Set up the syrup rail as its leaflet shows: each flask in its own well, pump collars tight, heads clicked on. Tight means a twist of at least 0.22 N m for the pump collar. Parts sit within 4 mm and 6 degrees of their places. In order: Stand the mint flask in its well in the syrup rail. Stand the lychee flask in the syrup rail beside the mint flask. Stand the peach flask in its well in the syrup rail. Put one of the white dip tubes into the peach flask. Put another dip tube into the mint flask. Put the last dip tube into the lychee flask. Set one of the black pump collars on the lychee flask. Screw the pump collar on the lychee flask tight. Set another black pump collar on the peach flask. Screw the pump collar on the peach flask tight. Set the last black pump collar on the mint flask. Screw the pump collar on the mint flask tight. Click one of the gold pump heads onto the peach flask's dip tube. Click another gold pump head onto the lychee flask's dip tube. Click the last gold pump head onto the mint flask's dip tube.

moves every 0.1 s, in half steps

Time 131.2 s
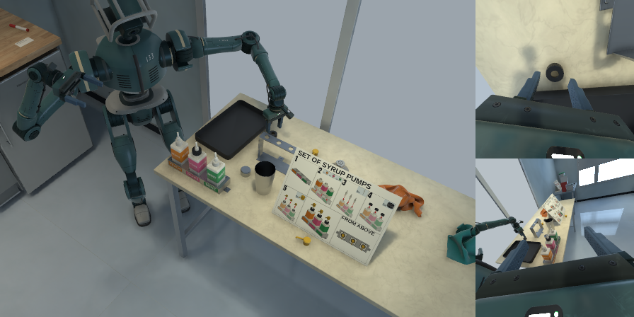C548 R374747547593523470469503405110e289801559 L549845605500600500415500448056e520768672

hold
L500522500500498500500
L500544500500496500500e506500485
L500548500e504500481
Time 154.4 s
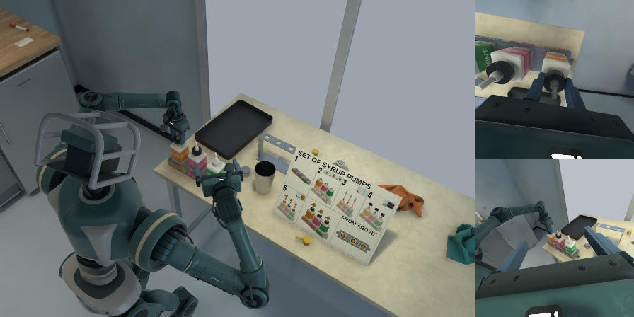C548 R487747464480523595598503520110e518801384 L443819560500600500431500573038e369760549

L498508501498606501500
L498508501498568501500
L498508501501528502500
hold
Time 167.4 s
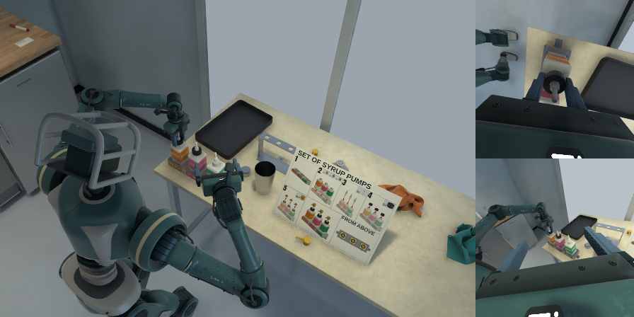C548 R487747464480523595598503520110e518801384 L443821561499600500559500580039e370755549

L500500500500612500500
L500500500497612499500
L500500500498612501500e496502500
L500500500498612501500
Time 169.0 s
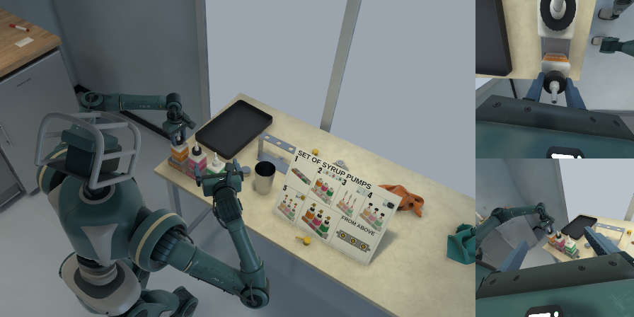C548 R487747464480523595598503520110e518801384 L444822561501600500420501440039e369761549

L499500498498614501500
L499500498498612501500
L500502500498612501500
L498502501498614501500
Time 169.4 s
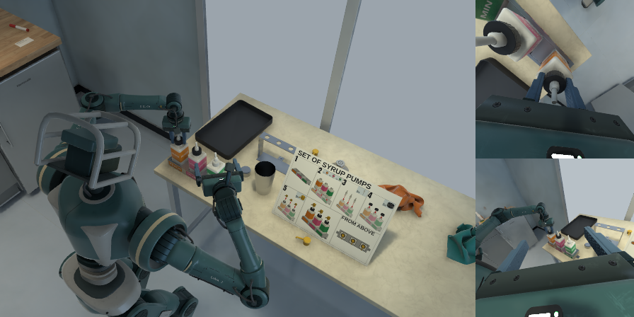C548 R487747464480523595598503520110e518801384 L444822561500600500402500519039e369762549

L499502498498614501500
L499500498500612500500
L500500500500612500500e504498500
L498500501498610501500
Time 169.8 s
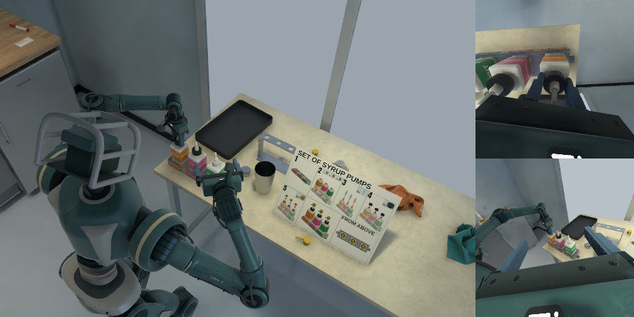C548 R487747464480523595598503520110e518801384 L443822560500600500447500585039e369763550

L500500500498576501500
L500500500500532500500
hold
hold
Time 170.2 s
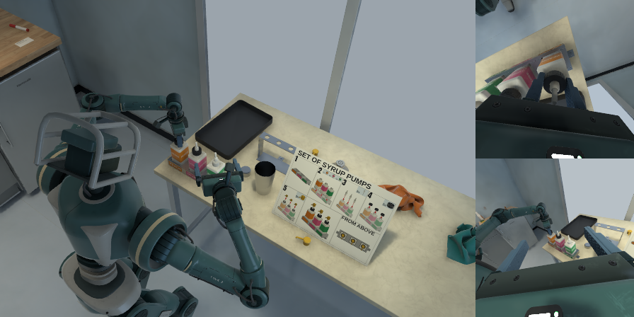C548 R487747464480523595598503520110e518801384 L443822561500600500469500595039e369763550

L500500500500500500510
hold
hold
hold
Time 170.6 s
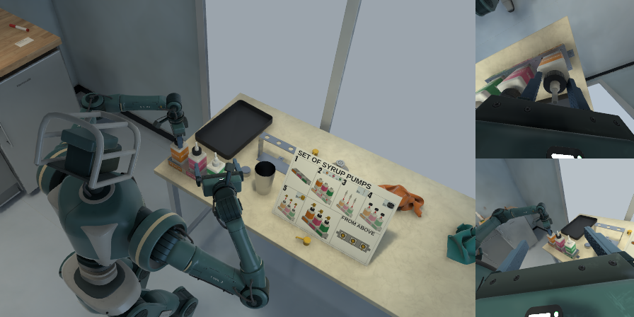C548 R487747464480523595598503520110e518801384 L443822560500600500469500595049e369763550

L500500500500484500500
L500500500500444500500
L500500500501410502500
L500500500501396502500
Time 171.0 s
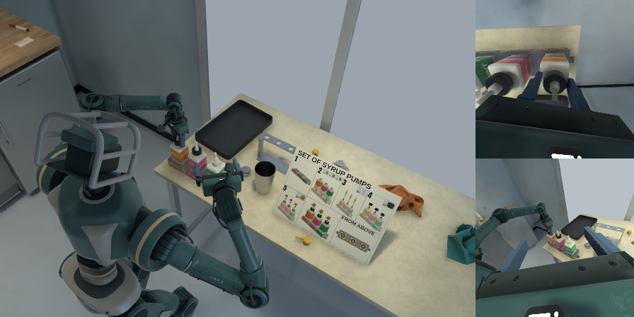C548 R487747464480523595598503520110e518801384 L443822560500600500430500572049e369763550

L500500500500394500500e500494500
L500500500500394500500
L500500500500394500500
L500500500500392500500
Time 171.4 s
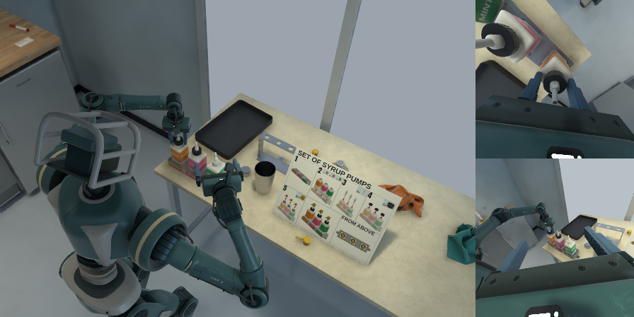C548 R487747464480523595598503520110e517801384 L443822560500600499400500501049e369762549

L500500500501394502500
L500500500501394502500e499490498
L500500500500394500500
L500498500500394500500
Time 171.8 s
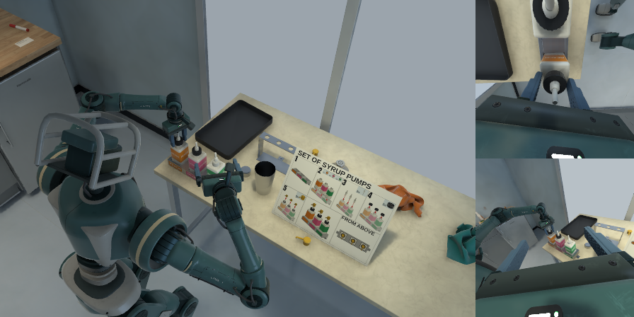C548 R487747464480523595598503520110e518801384 L443822561500600499428500430049e369761549

L500498500500394500500
L500500500501394502500
L500500500501394502500
L500500500501394502500
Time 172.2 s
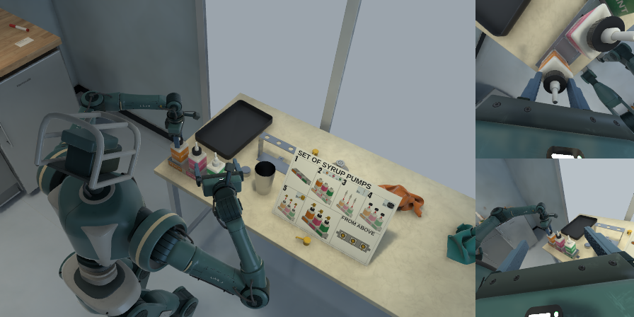C548 R487747464480523595598503520110e518801384 L443822561500600499498499400049e369760549

L500500500500394500500e502488499
L500500500500394500500
L502500499503394501500
L500502500501394502500
